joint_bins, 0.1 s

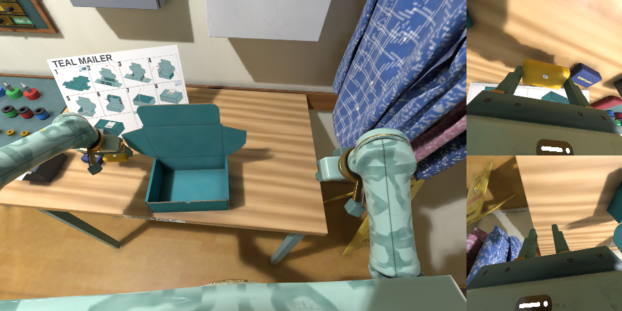R joints 3 10 -2 132 63 -141 62, 378 -259 973, 37 0 -93, -1 100 0, 31. L joints 53 46 -70 69 75 -62 42, 558 373 863, 34 0 -94, 2 100 1, 81. Torso joints 429. Base. Camera 111 -3 1455, 58 -3 -82, -5 -100 0

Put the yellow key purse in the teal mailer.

128 128 128 128 128 128 128 71 125 142 132 145 148 124 122 183 128 128 128 128
